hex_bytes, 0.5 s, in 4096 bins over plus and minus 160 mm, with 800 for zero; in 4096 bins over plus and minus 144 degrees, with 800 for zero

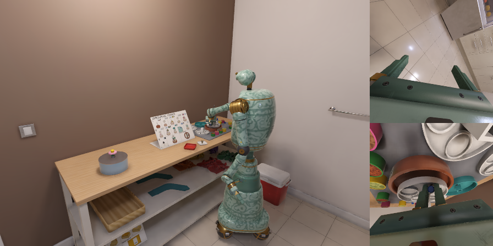R 282 684 2079, 7 83 56, -99 0 12, 15. L 437 1034 1261, 49 60 -63, -29 -57 -77, 110. Base. Camera 1621, 0 30 95, 100 0 0

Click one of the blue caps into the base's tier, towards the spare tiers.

7A58007727FB7FB7FFC5F800800800800800800000800800800
